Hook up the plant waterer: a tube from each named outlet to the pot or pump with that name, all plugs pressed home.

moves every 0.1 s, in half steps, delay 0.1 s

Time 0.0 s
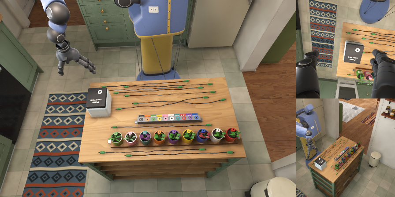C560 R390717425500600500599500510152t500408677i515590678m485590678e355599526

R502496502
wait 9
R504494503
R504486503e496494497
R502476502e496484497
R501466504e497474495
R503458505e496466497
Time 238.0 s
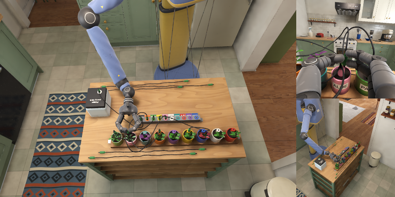C560 R459763349501500400400500499002t500485659i515509661m485512661e412676487

R526496504
R532496503
R530496502
R520496503
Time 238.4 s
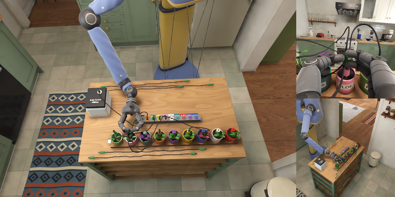C560 R464763349501500400400500499002t500485659i515509661m485512661e414678486

hold
R493496503
R485496504498500500500
R481494503
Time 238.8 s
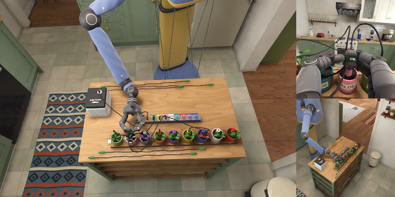C560 R463763349501500400400500499002t500485659i515509661m485512661e414678486

R484494502e503496496
hold
R500496502
R501496504
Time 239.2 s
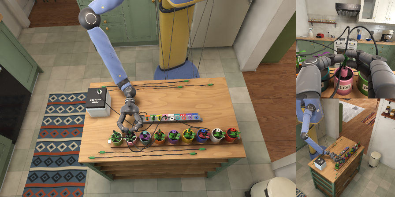C560 R461763349502499400400500498002t500485659i515509661m485512661e414677486

R499492504
hold
R502494502
hold
hold
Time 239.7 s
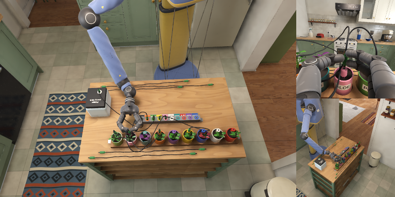C560 R461762349501499400400500499002t500485659i515509661m485512661e413677487

hold
hold
hold
R501494504
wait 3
R502498502498500500500
R504502503493500503500
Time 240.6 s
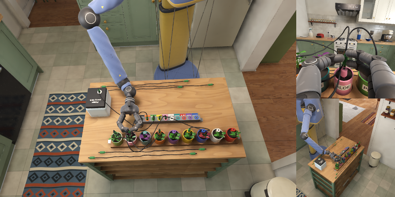C560 R461762349501499400400500499002t500485659i515509661m485512661e413677487

R503504505
R502506502
R500506502
R502506502
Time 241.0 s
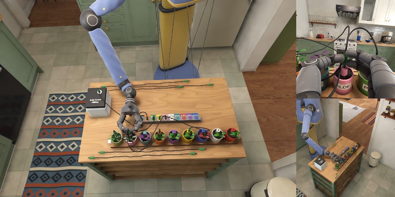C560 R461764349502497400400498499002t500485659i515509661m485512661e415679486

R502504502
hold
hold
R502514502
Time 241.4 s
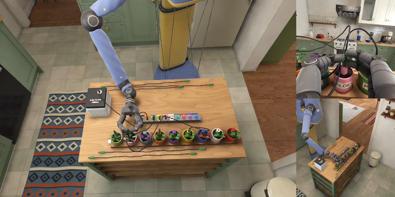C560 R461765350501497400400498499002t500485659i515509661m485512661e415680485

R502524502
R504528503500500502500
R504526503
R502524502
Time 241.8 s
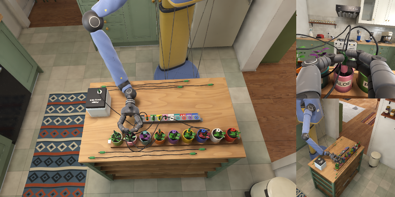C560 R461766350501496400400498499002t500485659i515509661m485512661e417682485

R502522502
R502512502
R502504502
R502502502
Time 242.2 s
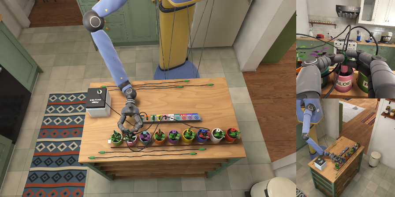C560 R461766350501496400400498499002t500485659i515509661m485512661e416682485

hold
R504502503
hold
hold
R504512503
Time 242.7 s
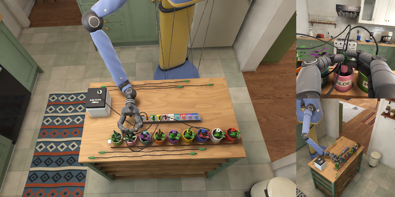C560 R461766350501497400400498499002t500485659i515509661m485512661e416682485

R504522503
R502528502e518520486
R502532502
hold
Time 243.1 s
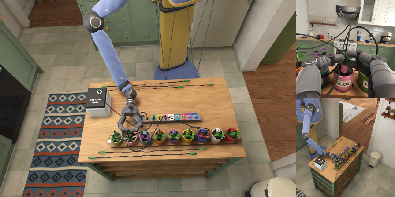C560 R461766350501495400400498499002t500485659i515509661m485512661e418683484

R502530500
R502516500
R502502500
R502500500
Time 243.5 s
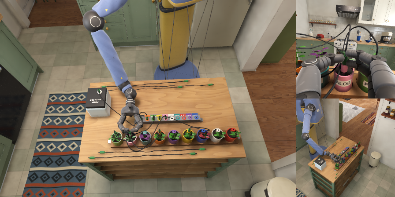C560 R461766350501497400400498499002t500485659i515509661m485512661e416682485

hold
hold
hold
hold
R501494504
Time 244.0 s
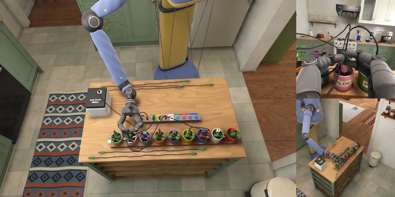C560 R461766350501497400400498499002t500485660i515509661m485512661e416681485

hold
hold
R502496502
hold
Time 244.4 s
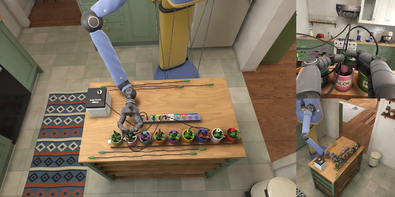C560 R461766350501497400400498499002t500485660i515509661m485512661e416681485

hold
R502498502t500516488i500489491m500487491
R504500503t500501497i500503497m500500497
Rt500492500i500513499m500509499
R502500502t500490501i500514500m500510500
Rt500489502i500512501m500510501
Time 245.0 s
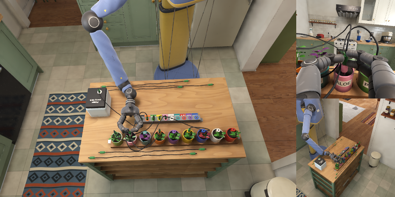C560 R461766350501497400400498499010t500482658i515515659m485516659e416681485

R502498502t500496500i500505501m500505501
Ri500501500m500501500
hold
hold
Rt500501500
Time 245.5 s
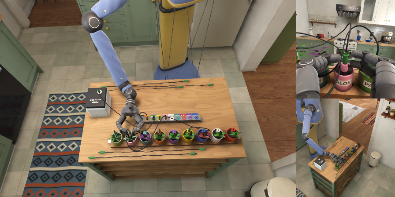C560 R461767350501497400400498499024t500476659i515523660m485523660e416682485

hold
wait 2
R500492528503500507500
R500486555506498515500
R501474581512494516500
